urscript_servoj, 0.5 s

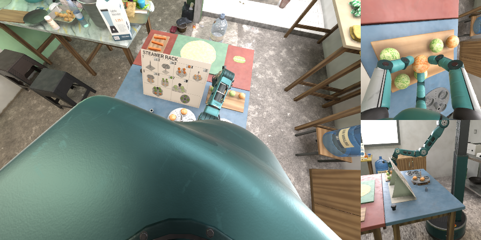R joints -13 30 70 15 -69 109, 632 93 75, 32 -32 -89, -31 -92 22, 36, tips 0 -26 152, 23 13 152, -24 14 152. Torso joints 725. Base. Head 37 70. Camera 74 33 793, 28 21 -94, 61 -80 0
servoj([-0.2215, 0.5300, 1.2268, 0.2578, -1.2120, 1.9023])
rq_move(192)
set_thumb([0.000, -0.026, 0.152])
set_index([0.023, 0.013, 0.152])
set_middle([-0.024, 0.014, 0.152])
set_torso([0.725])
set_base([0.000, 0.000, 0.0000])
set_head([0.6505, 1.2173])

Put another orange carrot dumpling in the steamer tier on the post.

servoj([-0.1786, 0.2096, 1.8639, 0.4374, -1.6495, 1.6367])
rq_move(218)
set_thumb([0.000, -0.022, 0.151])
set_index([0.017, 0.010, 0.150])
set_middle([-0.019, 0.011, 0.150])
